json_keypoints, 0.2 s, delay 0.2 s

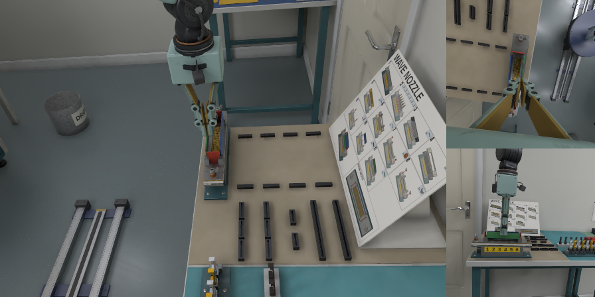R 738 443 135, 0 2 -100, -100 -1 0, 2. Camera 868 -335 766, -9 73 -67, 100 4 -9
{"arm": {"points": [737.4, 441.3, 254.7, 748.7, 443.5, 134.7, 726.5, 443.4, 134.6]}}

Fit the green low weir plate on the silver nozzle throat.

{"arm": {"points": [737.4, 442.6, 252.0, 747.6, 443.6, 132.0, 727.6, 443.6, 131.9]}}
